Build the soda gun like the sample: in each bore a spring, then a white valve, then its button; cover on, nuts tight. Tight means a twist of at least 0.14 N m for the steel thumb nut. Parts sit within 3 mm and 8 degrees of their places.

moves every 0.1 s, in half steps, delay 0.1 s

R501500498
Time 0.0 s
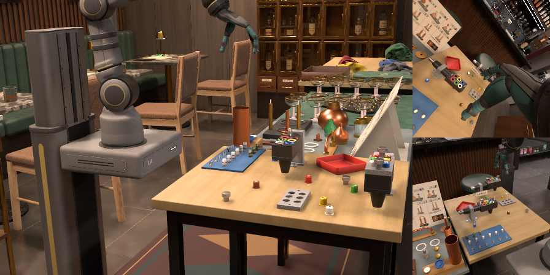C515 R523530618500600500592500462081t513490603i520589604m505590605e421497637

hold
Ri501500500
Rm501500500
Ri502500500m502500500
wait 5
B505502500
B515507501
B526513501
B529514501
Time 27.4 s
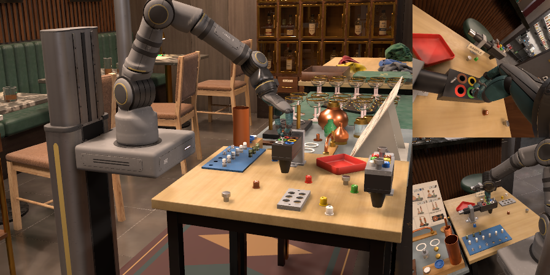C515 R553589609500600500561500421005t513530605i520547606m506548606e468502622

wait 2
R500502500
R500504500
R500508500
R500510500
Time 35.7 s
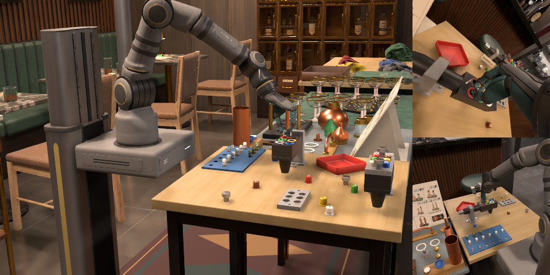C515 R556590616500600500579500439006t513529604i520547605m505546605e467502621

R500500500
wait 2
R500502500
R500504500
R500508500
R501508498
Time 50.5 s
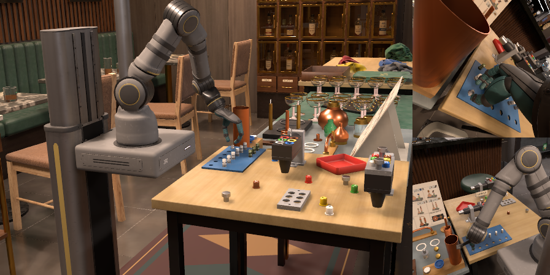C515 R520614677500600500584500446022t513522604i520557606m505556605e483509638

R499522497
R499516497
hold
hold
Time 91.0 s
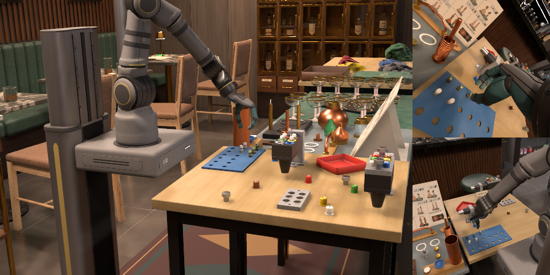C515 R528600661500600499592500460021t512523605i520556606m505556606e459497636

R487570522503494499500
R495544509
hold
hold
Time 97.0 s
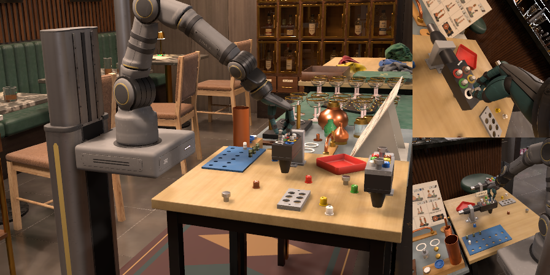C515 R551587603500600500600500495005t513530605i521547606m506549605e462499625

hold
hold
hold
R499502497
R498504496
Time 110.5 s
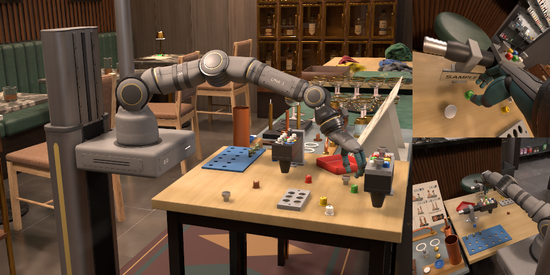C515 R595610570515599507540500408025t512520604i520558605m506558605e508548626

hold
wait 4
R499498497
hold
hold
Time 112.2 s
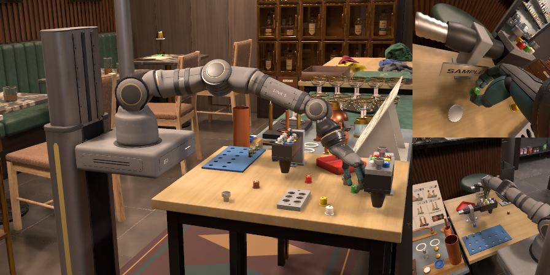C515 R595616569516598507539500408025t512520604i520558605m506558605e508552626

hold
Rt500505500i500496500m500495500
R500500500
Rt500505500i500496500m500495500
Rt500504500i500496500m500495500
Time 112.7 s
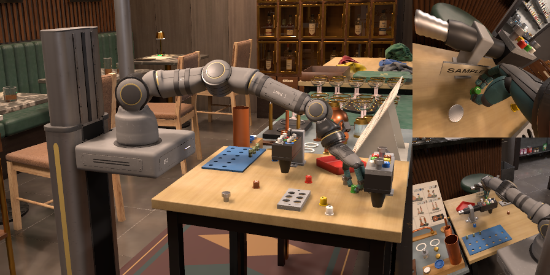C515 R595617569516598507539500408018t512524604i520555605m506554605e508552626

Rt500504500i500496500m500495500
Rt500504500i500495500m500494500
Rt500499500i500495500m500500499
Ri500495500
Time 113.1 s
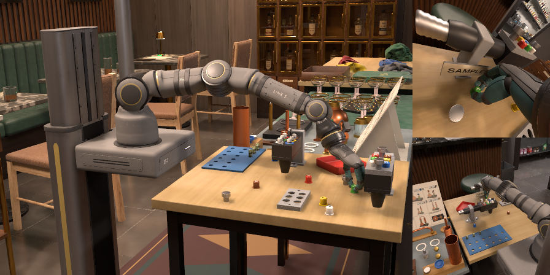C515 R595617569516598507539500408012t513526605i520551605m506551606e508552626

Rt500503499i499500500m500497499
Rt501508498i499500499m500495499
hold
Ri500499499
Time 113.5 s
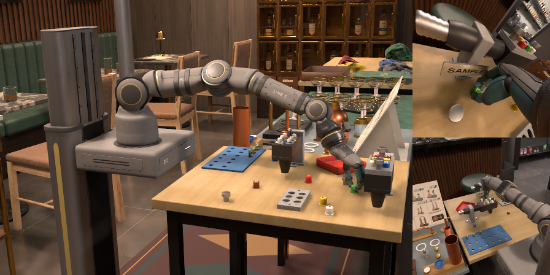C515 R595617569516598507539500408012t513526604i520550605m506550606e508552626

Rt500505499
Ri500498500m499496499
hold
hold
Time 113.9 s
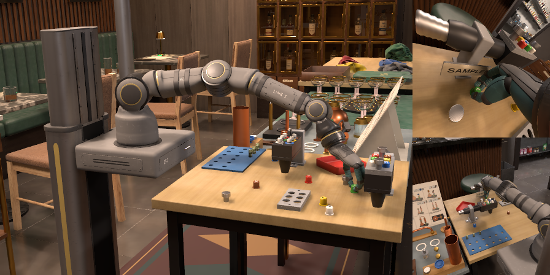C515 R595617569516598507539500408011t513526605i520550605m506550606e508552626

R498482499
R496462500500496500500
R488434509500482500500
R477418519500466500500
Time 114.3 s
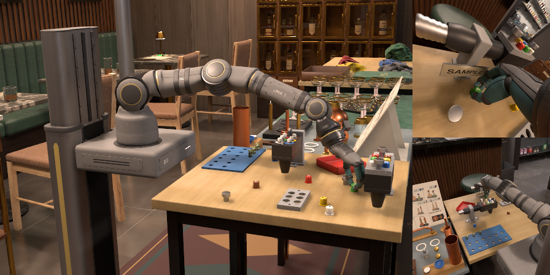C515 R595613569516598507540500408011t513526605i520550605m505550606e508548626

R466418531500448500500
R456426539500436500500
R453440544500430500500
R455448545500428500500
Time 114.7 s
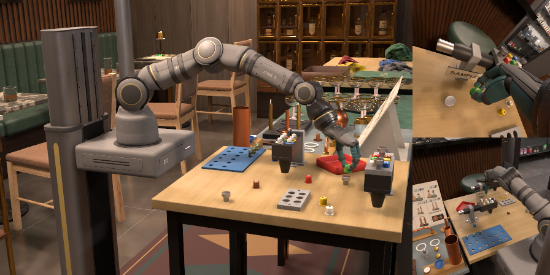C515 R589601574513598511564500423011t513526605i520550605m505550606e499528625

R455454545500428500500e432428451
R456458544500428500500
R455462545502426501500
R456466544502426501500
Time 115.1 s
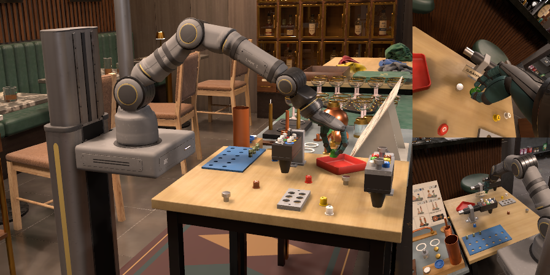C515 R582593582508599515589499455011t513526605i520550605m505550606e488517617

R454468543502426501500
R454472543502428501500
R454474543502428501500
R454478543502428501500
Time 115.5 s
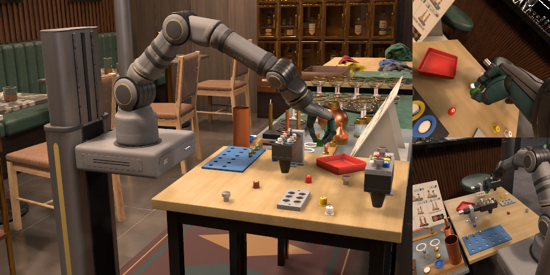C515 R574588590501599516600500495011t513526605i520550605m505550606e481513611

R454480543502428501500
R454482543502428501500
R456484544502428501500
R455488545502428501500
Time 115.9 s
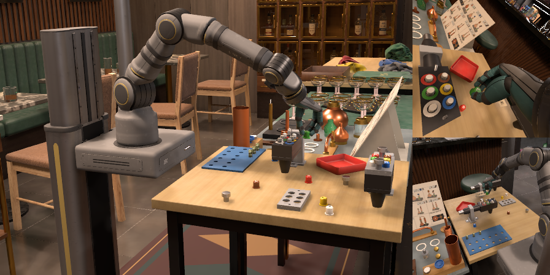C515 R566585597494599515594500535011t513526605i520550605m505550606e479513608

R455490545502428501500
R453494544502430501500
R458498540502434501500
R462504538502440501500
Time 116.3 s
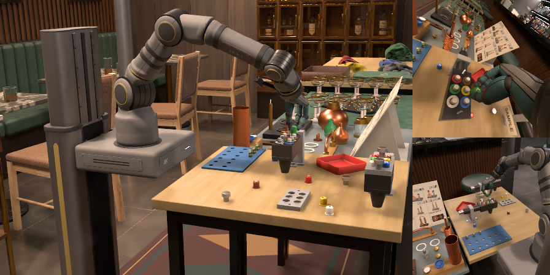C515 R558584604488599512572500569011t513526605i520550605m505550606e479514607

R471512529502452501500
R479520520502466501500
R488516509
R495510504
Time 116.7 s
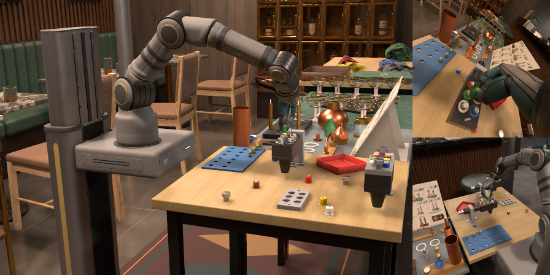C515 R554586609485599509551500586011t513526605i520550605m505550606e480516606

hold
hold
hold
hold
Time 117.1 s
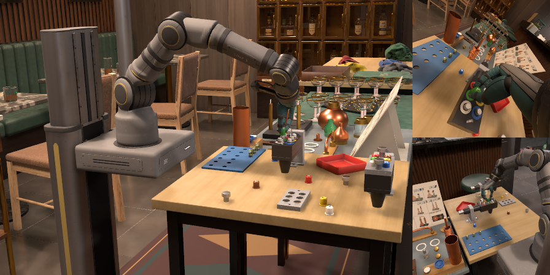C515 R553586610485599509550500587011t513526605i520550605m505550606e480516606

R499500497500496500500
R499504497500492500500
R500508500500490500500
R500510500
R500512500
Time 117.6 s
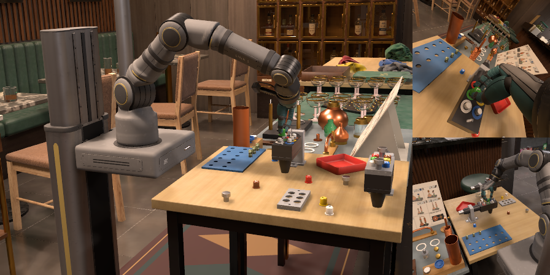C515 R553587610485599508546500589011t513526605i520550605m505550606e481517606

R500512500t499504499i500499499
Rt500501500i500499500m500499500
Rt500499500i500501500m500501500
Rt500499500i500502500m500501500
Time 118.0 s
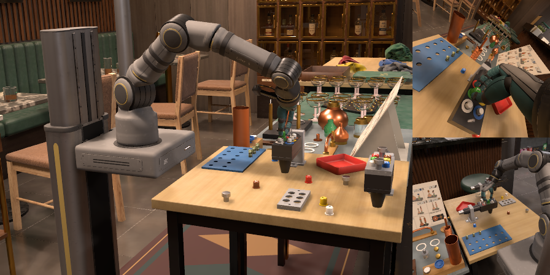C515 R553589610485598508546500589013t513525605i520550605m505551606e482517605

Rt500498500i500503500m500502500
Rt500498500i500503500m500503500
Rt500497500i500504500m500504500
Rt500499500m500504499
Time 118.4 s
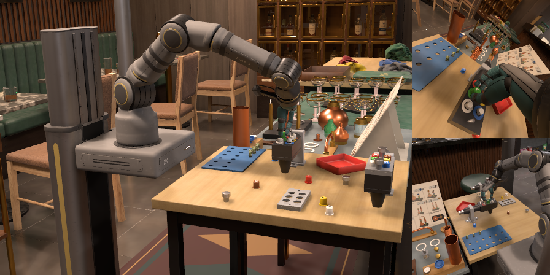C515 R553589610485598508546500589018t513523605i520553605m505554606e482517606

hold
hold
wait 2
R499482497500502500500
R502466489500506500500m500499500
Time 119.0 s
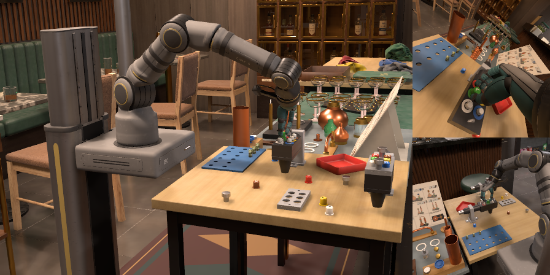C515 R553589610485599508546500589021t513522605i520555605m505556605e482517606

R508466458498522499500
R515480423498540496500t500498500i500502500m500502500
R523498390496556495500i500503500m500503500
R525510374495566493500
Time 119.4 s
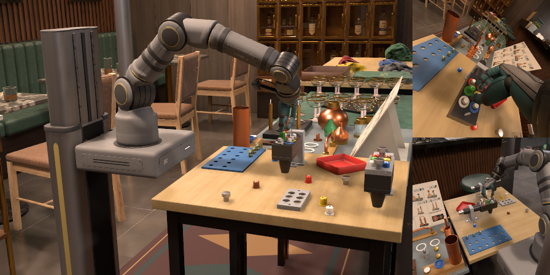C515 R555585602487599509557500582022t513522605i520556605m505557605e480517604

R528518366492570493500
R527524363492572493500
R527528363491572495500
R527534363490572497500
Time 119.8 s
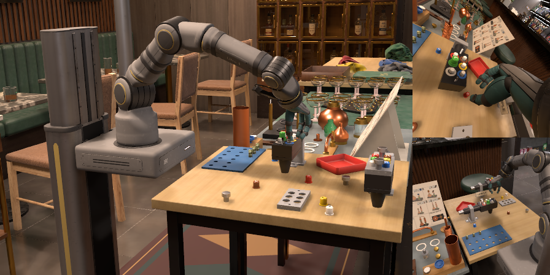C515 R560587581494599509585500553025t512521605i520558605m505559605e479520599

R529538364490572497500
R531542365490572497500
R531550365489574498500
R530558367489572498500
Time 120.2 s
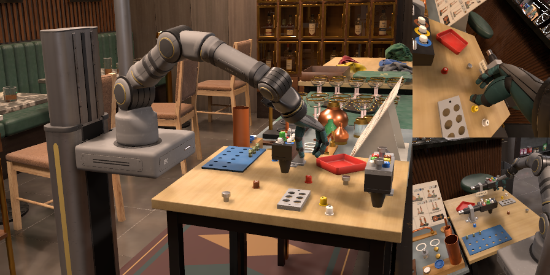C515 R565594558499600506599500515025t512520605i520558605m505559605e483527595

R528568377488566500500
R525574394491558499500
R518572425493542500500
R513562454496526500500
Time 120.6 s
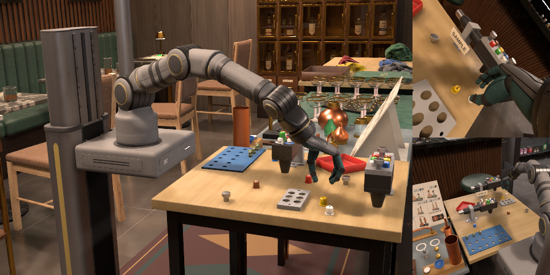C515 R569605538500600502598500478025t512520605i520558605m505559605e489541593

R507540481
R502520492
hold
hold
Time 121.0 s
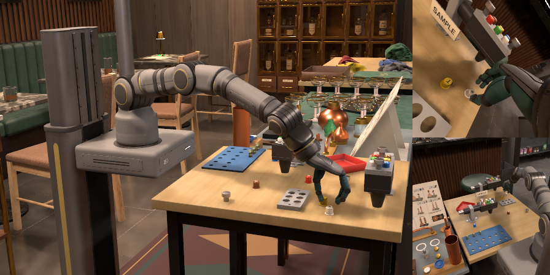C515 R571611534500600500596500470025t512520605i520558605m505559605e490546592

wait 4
R501500503
hold
hold
hold
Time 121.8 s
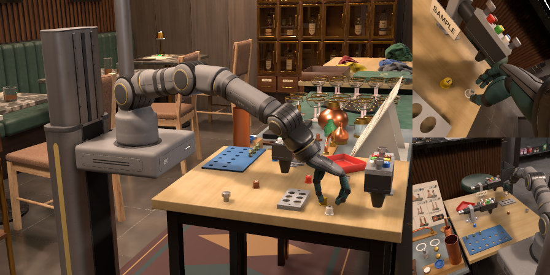C515 R571611534500600500596500471025t512520605i520558605m505559605e490546592

hold
R500508500
R500518500
R500526500
R498526499
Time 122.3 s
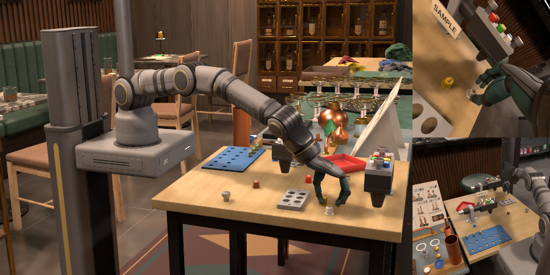C515 R571614534500600500596500471025t512520605i520558605m505559605e490547592

R498520499
R498514499
R500508500
hold
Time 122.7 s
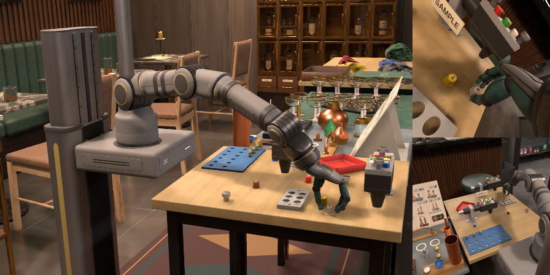C515 R571617534500600500596500471025t512520605i520558605m505559605e490549591

hold
Rt500505500i500497500m500497500
Rt500507500i500495500m500495500
Ri500495500m500495500
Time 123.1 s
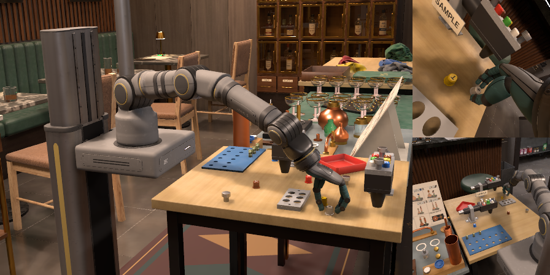C515 R571617534500600500596500471020t513524605i520556605m505556605e490549591

Rt500506500i500495500m500495500
Rt500506500i500495500m500495500
Rt500504500i500495500m500495500
Rt500503498i499499499m500499499
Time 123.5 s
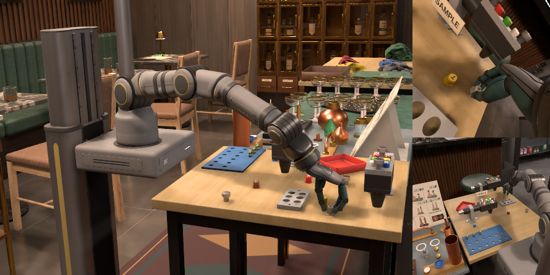C515 R571617534500600500596500471011t513528606i521551606m505552606e490549591

Rt501506498i499499499m500498499
hold
Rm500498499
Rt500505499
